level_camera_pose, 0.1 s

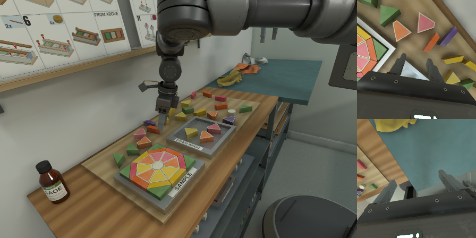R 485 146 1113, 0 100 0, 77 0 63, 110. L -94 342 617, -26 97 2, 14 1 99, 53. Base. Camera 420, -5 47 88, 100 10 0
R621536528500600500577500563110 L477585404474597502514501599053 B500500500

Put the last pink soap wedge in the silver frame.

L465586407461592502507501600053
